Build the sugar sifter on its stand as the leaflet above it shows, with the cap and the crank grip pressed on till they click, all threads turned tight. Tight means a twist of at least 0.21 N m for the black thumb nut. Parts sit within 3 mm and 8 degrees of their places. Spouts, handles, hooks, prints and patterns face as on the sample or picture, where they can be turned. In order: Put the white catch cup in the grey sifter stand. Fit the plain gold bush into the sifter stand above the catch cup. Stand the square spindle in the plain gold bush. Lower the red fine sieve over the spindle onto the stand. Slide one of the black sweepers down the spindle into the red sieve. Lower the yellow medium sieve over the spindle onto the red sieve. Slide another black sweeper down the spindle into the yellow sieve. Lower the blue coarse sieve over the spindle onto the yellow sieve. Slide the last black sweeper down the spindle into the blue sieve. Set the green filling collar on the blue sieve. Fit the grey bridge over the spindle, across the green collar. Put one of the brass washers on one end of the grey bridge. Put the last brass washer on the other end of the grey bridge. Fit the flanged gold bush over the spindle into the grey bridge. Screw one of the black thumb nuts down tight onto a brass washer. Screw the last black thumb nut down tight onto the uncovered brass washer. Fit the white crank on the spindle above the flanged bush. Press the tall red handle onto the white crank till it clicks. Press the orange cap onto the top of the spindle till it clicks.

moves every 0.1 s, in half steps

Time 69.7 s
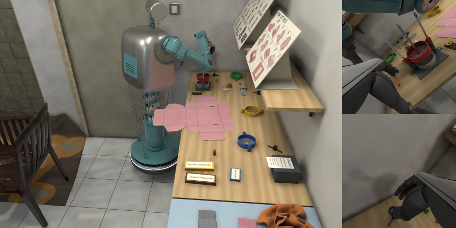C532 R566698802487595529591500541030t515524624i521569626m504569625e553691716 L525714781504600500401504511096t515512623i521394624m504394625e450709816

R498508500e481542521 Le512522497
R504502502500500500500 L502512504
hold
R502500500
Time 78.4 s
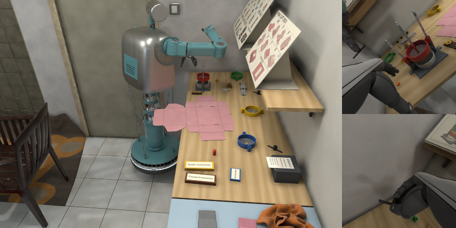C532 R581681794489593535593497538014t516531624i522559625m504560625e573653697 L525714781504600500401504511096t515512623i521394624m504394625e451710816

R496456496498526500500
R498472498500516500500t499510497i499493497
R500488500500508500500
hold
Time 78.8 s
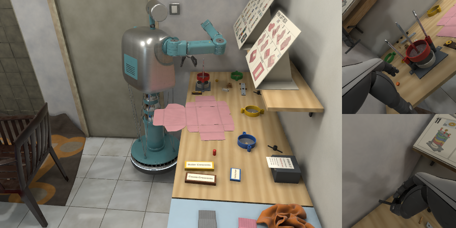C532 R581675794494593536597497524014t514531624i521559625m504560625e573650700 L525714781504600500401504511096t515512623i521394624m504394625e451710816

hold
hold
B497499499
B490498499
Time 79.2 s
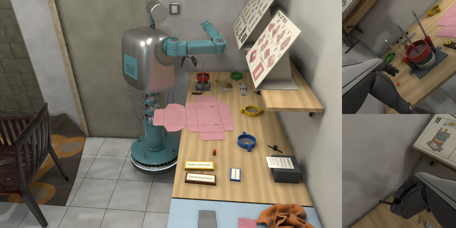C532 R580675793494593536597497524014t514531624i521559625m504560625e573650700 L524715780504600500401504511096t515512623i521394624m504394625e450710815

B479496500
Rt502510497m501496498 B467493500
B456491499
B448490499
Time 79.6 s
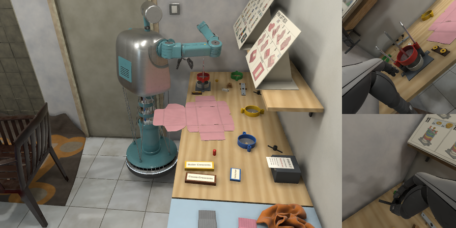C532 R570675781494593536597497524014t515530624i521559625m505560625e564650690 L514714768504600500401504511096t515512623i521394624m504394625e442710805

B443489499
B439488499
B437487498
B437487498
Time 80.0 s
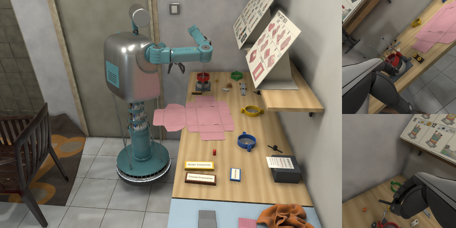C532 R552675759494593536597497524014t515530624i521559625m505560625e546650668 L496714746504600500401504512096t515512623i521394624m504394625e425710784

B439488499
B444489499
B450490499
B459492499
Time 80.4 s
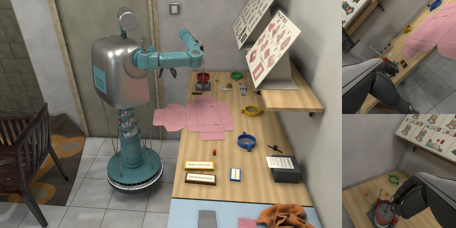C532 R536675739494593536597497523014t515530624i521559625m505560625e529650648 L480714727504600500401504512096t515512623i521394624m504394625e408710765

B468494499
B479496499
B490498500
hold
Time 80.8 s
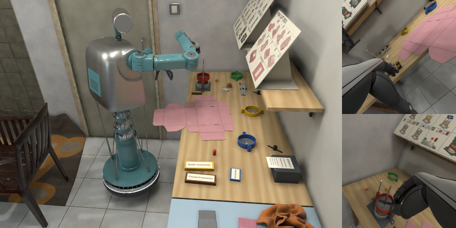C532 R531675733494593536597497523014t515530624i521559625m505560625e523650640 L475714721504600500401504512096t515512623i521394624m504394625e402710757

hold
hold
hold
hold
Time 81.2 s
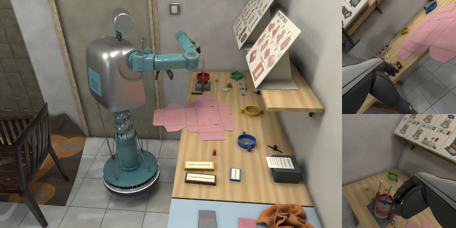C532 R532675734494593536597497523014t515530624i521559625m505560625e523650640 L475714721504600500401504512096t515512623i521394624m504394625e402710757

hold
R506502504500504500500
R514502509500512500500
R523504517500522500500
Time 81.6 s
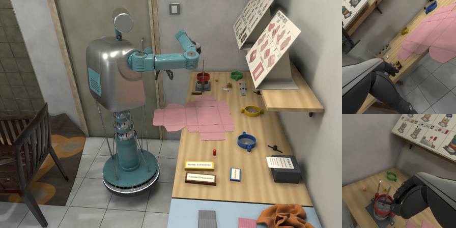C532 R534675735496593536598497518014t515530624i521559625m505560625e523650642 L475714721504600500401504512096t515512623i521394624m504394625e402710757

R533504526500528500500
R539504530500532500500
R541504532500534500500
R541506532500536500500
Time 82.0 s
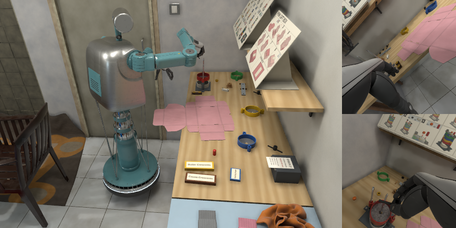C532 R542676741504593536600498494014t515530624i521559625m505560625e520649652 L475714721504600500401504512096t515512623i521394624m504394625e402710757

R541506532500536498500
R541508532500536498500
R537510530500534498500
R529518523500526500500
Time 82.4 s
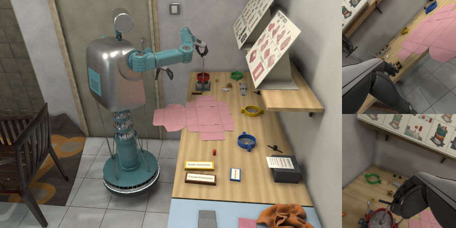C532 R550678748513593533595497470014t515530624i521559625m505560625e515649666 L475714721504600500401504512096t515512623i521394624m504394625e402710757

R521526517500520500500
R514530509e489506520
R504526504500504498500e498502506
R500514500e500504498
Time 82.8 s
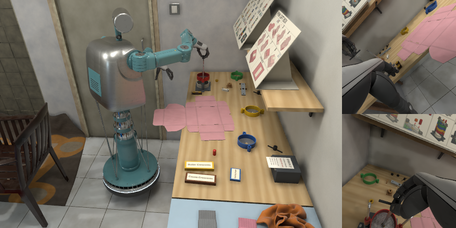C532 R552684749516593532593497463014t515530624i521559625m505560625e513649671 L475715721504600500401504512096t515512623i521394624m504394625e402710757

hold
hold
hold
hold
R502502500498500502500
